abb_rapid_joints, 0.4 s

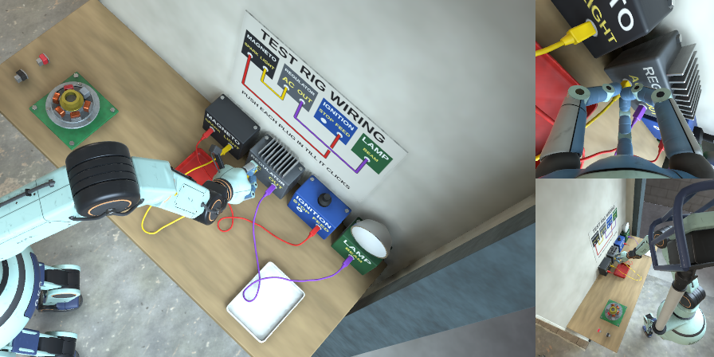R joints -16 39 109 -49 -28 83, 569 264 57, 53 54 -65, 85 -38 38, 2, tips 0 -13 143, 1 1 138, -10 6 143. Torso joints 287. Base. Camera 360 -276 1476, 16 34 -92, 99 -4 16
MoveAbsJ [-15.5,38.7,109.3,-49.1,-28.2,83.4], vmax, fine, tool0;
g_MoveTo 2.1;
Set_thumb [0.0,-13.4,143.0];
Set_index [1.5,0.7,137.8];
Set_middle [-10.5,6.2,143.1];
Set_torso [287.1];
Set_base [0.0,0.0,0.0];

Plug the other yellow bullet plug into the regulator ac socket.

MoveAbsJ [-15.5,38.6,109.6,-49.1,-28.3,83.3], vmax, fine, tool0;
g_MoveTo 0.0;
Set_thumb [0.0,-13.6,142.3];
Set_index [0.8,0.8,138.0];
Set_middle [-9.4,6.3,143.1];
Set_base [-0.2,-0.2,0.0];
